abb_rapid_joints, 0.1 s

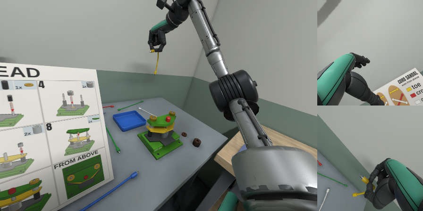R joints 133 44 -63 54 68 -90 -7, 664 -400 340, 20 -18 -96, 97 16 17, 0, tips 18 38 106, 19 52 108, 7 45 63, -10 43 56, -22 41 51. L joints 148 66 -64 118 67 -84 49, 476 234 453, 75 1 -66, -66 0 -75, 96, tips 15 12 123, 21 -106 124, 4 -106 125, -13 -107 122, -28 -104 102. Torso joints 119. Base. Head -40 12. Camera 212 -61 330, 65 -63 -42, -62 -76 19
T_ROB_R: MoveAbsJ [133.2,44.1,-63.2,54.4,68.1,-89.7,-6.9], vmax, fine, tool0;
T_ROB_R: g_MoveTo 0.0;
T_ROB_R: Set_thumb [17.8,37.8,106.4];
T_ROB_R: Set_index [19.1,51.7,108.3];
T_ROB_R: Set_middle [6.7,45.0,62.6];
T_ROB_R: Set_ring [-9.9,43.2,56.0];
T_ROB_R: Set_little [-21.7,41.5,50.9];
T_ROB_L: MoveAbsJ [148.3,65.7,-64.0,117.7,66.9,-84.2,49.0], vmax, fine, tool0;
T_ROB_L: g_MoveTo 96.0;
T_ROB_L: Set_thumb [15.1,12.0,123.1];
T_ROB_L: Set_index [21.1,-105.7,124.2];
T_ROB_L: Set_middle [4.0,-106.2,125.3];
T_ROB_L: Set_ring [-12.5,-106.9,121.5];
T_ROB_L: Set_little [-28.1,-104.4,102.2];
Set_torso [118.7];
Set_base [0.0,0.0,0.0];
Set_head [-40.3,11.7];

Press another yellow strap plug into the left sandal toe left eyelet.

T_ROB_R: MoveAbsJ [133.4,44.1,-63.3,55.2,68.0,-90.0,-6.3], vmax, fine, tool0;
T_ROB_R: g_MoveTo 0.4;
T_ROB_R: Set_thumb [19.8,56.6,94.4];
T_ROB_R: Set_index [23.1,33.8,95.2];
T_ROB_R: Set_middle [6.7,44.4,63.3];
T_ROB_R: Set_ring [-10.1,43.5,55.8];
T_ROB_R: Set_little [-21.3,41.4,50.9];
T_ROB_L: MoveAbsJ [148.2,66.6,-63.7,117.9,67.3,-83.9,48.7], vmax, fine, tool0;
Set_base [-6.7,12.7,1.7];
Set_head [-40.2,11.6];
